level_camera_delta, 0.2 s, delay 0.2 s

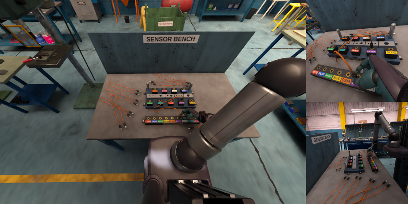R 200 679 306, -72 69 -10, -2 12 99, 2, tips 13 36 125, 16 59 126, 7 46 63, -11 43 56, -22 42 51. Base. Head 0 57. Camera 763, 0 84 54, 100 0 0

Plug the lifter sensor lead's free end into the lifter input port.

R500506514500500500498t504519494i503481493m500499501r500499500l501500501 B500500500
